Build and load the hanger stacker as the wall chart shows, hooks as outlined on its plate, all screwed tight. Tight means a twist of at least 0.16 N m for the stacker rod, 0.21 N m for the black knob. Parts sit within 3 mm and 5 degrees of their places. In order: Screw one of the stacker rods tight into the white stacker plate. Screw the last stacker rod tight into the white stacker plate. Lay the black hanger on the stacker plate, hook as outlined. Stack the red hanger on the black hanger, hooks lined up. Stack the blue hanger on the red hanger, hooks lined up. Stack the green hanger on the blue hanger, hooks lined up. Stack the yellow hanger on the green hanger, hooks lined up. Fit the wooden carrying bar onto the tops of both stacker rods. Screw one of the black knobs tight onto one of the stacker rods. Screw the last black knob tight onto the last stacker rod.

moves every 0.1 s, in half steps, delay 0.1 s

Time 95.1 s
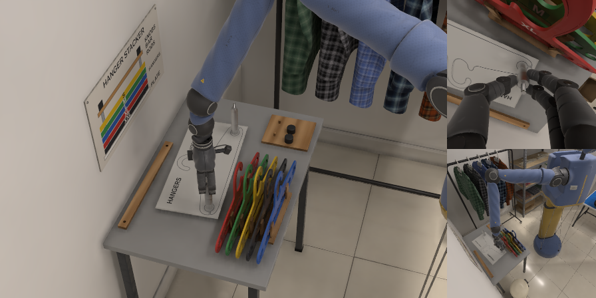C545 R471897615500600499501499400011t500481676i515519677m485511677e528718638

R507500495500602500500
R507500495500600500500m500499500
R507500493500600500500
R505500491500600500500
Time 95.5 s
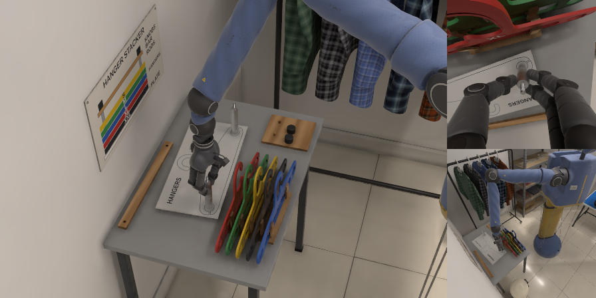C545 R472897615500600500432500426011t500481676i515518677m485510677e530720640

R505500491500598500500
R503500490498600500500
R504500488498600502500
R502500488500600502500
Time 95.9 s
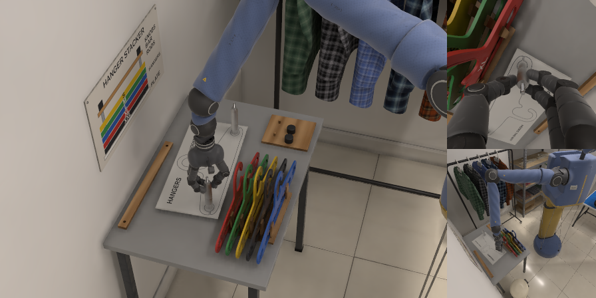C545 R473897615500600500400500491011t500481676i515518677m485510677e531721642

R500500488500598500500
R499500490498566500500
R498500490498528502500
hold
